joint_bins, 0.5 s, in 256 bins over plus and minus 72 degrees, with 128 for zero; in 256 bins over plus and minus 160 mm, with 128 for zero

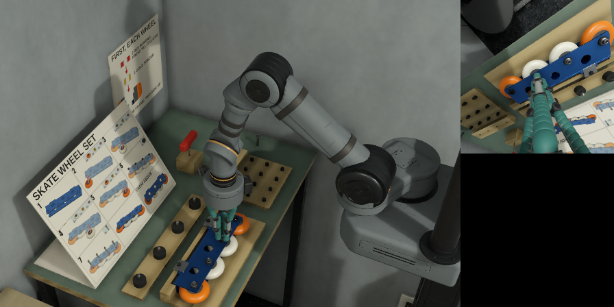R joints -66 65 47 118 -3 18 162, 453 147 67, 0 0 -100, -22 98 0, 8. Torso joints 899. Base. Camera -27 1135 1304, 32 -68 -66, -90 -43 1

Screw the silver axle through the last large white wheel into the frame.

128 128 128 128 127 128 129 35 128 128 128 128
